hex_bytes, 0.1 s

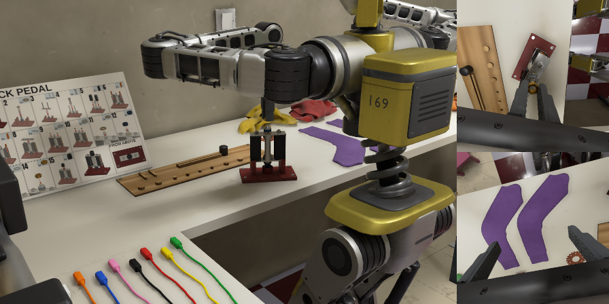R 383 295 1378, 0 100 0, -82 0 -57, 110. L 94 351 1188, 0 100 -1, 31 -1 -95, 16. Base. Camera 1347, -1 36 93, 100 3 0

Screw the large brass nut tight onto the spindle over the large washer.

8008008008008008000008017FF841800800800FFF800800800
